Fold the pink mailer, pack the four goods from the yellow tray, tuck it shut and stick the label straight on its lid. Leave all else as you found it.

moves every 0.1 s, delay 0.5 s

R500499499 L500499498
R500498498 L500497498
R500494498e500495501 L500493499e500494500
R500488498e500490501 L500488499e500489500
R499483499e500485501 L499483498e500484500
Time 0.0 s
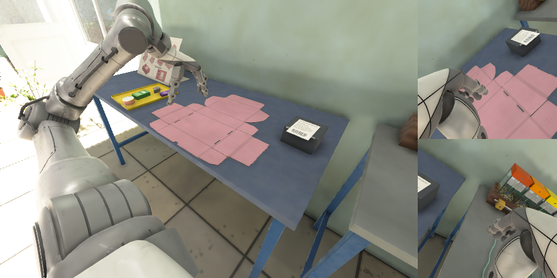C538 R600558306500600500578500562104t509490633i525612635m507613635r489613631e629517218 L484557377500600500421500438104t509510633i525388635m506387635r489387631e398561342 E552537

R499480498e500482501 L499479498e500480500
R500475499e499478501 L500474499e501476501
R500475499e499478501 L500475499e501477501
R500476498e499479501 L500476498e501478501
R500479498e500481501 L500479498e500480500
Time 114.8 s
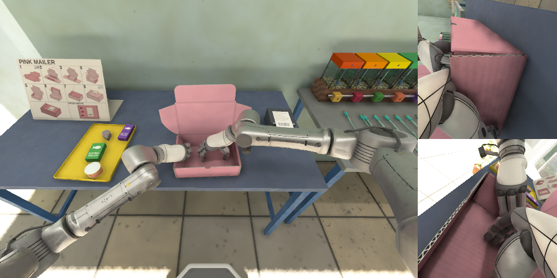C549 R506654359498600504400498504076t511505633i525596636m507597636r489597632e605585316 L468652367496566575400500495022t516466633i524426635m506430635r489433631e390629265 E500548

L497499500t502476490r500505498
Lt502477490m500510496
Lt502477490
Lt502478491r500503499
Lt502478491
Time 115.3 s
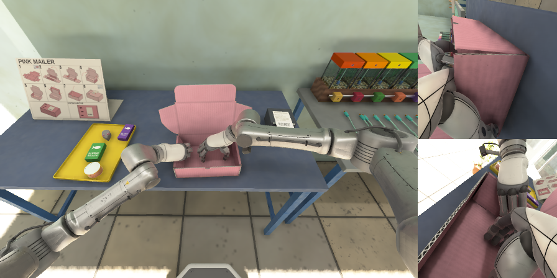C549 R506653358498600504400498504076t511505633i525596636m507596635r489597632e605585315 L468651366496568574400500495020t516464633i525425635m506429635r489432631e389628265 E500548

Lt502479491
L497499499500501499500t501481492i499514496m499508497
L497498499500502498500t501482493
L497497499500502498500t501483494i499513497m500508498r500502500
L497496499500503498500t501484494m500507498
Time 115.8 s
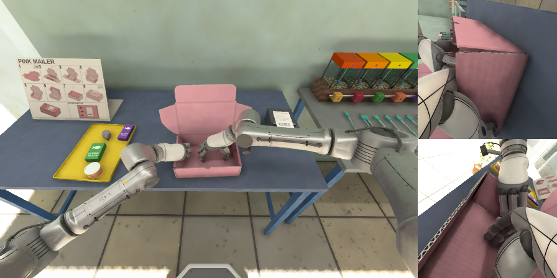C549 R506653358498600504400498504076t511504633i525596636m507596635r489597632e606585315 L468651366497568573400500496018t516463633i525426635m507430635r489434631e389627265 E500548

L497496499499503497500t501484495i498512497
L497496499499503497500t501485494
L497495499t500486495
L498495499500502498500t501484495i499514496m500510497r500504499
L498496499t500485495
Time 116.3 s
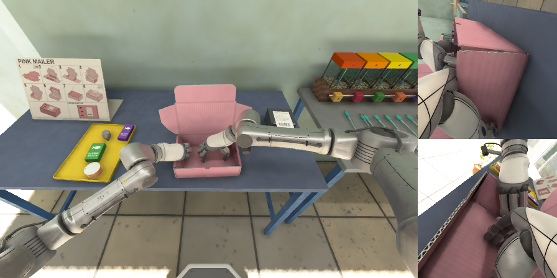C549 R506653358498600504400498504076t511505633i525596636m507596635r489597632e606585314 L468651366499569572400502497018t516463633i525427635m506430635r488433631e387626265 E500548

Lt500485495
Lt500486495r500505498
Lt500486495i499512497
Lt500486495
Lt500486495r501504499
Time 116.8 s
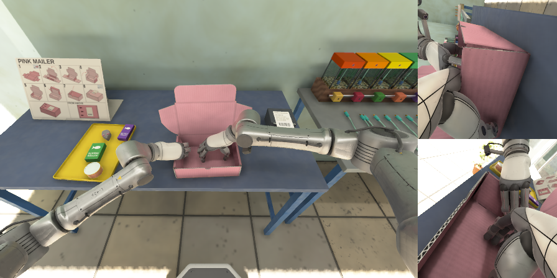C549 R506653358498600504400498504076t511504633i525596636m507596635r489597632e606585314 L467650365504570571400505501017t517462633i524427635m506430636r488433632e384623266 E500548

Lt501482493i499514496m499510496
Lt502475489i498518494m499512495r500505498
L498496499501501499500t502474489r500506498
Lt502473489i498518494m500513495
L499495499t502474488
L499495499t502473488i499517494m500512495
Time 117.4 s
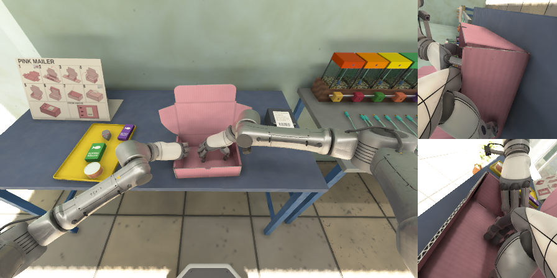C549 R506653358498600504400498504076t511504633i525596636m507596635r489597632e606585314 L467650365505570571400506501015t517461633i525428635m507431636r488434631e383622267 E500548

L499495498502501499500t502473488m499512495r500505498
L499494498t502473488
Lt502473488i498514495r500505498
Lt502473487m500510496
Lt501473487m500510496
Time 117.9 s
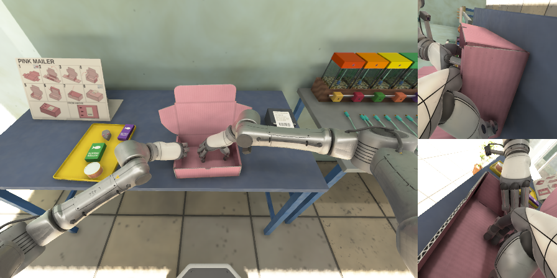C549 R506653358498600504400498504076t511504633i526596636m507596635r489597632e606585314 L467650365505570571400506502009t517459633i524433635m507434635r489435631e383622266 E500548

Lt501473487
Lt501473487
Lt501473487
Lt501473487
L500495499503501498500t501475489i498510496r500504499
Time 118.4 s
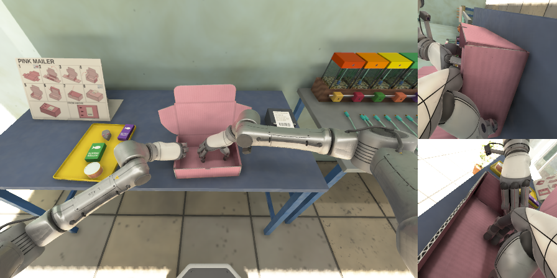C549 R506653357498600504400498503076t511505633i526596636m507596635r489597632e606585314 L467650365505570571400506501005t517458633i525436634m506437635r489437631e383622266 E500548

L501498500504500500500t500478491i498508497m499508497r500503499
L501502500505498501500t500481492i499507498
L502505500506498502500t499485494i499505498m499506497
L502509500507497503500t498489496i500502499m500505497r500503499
L502513501507497504500t498487495i499503499m500506497
L501515501508497504500t501484494i499506498m500505498r500501500
L501515501t501483494r500501500
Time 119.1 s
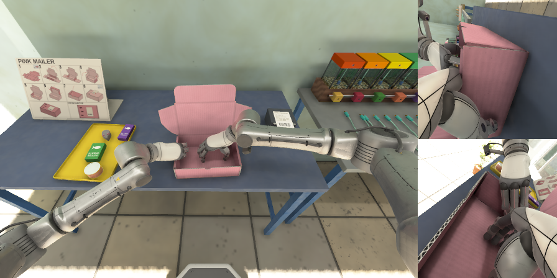C549 R506653358498600504400498503076t511505633i526596636m507596635r489597632e606585315 L467650365503569572400505500005t517458633i524437634m507437635r489437631e384623265 E500548

L500515502t501483494
L499515502t501484494
Lt501484494r500501500
Lt502480492i499506498m500505498r500502499
L499512501505501500500t503471487i499511496m499508497r500503499
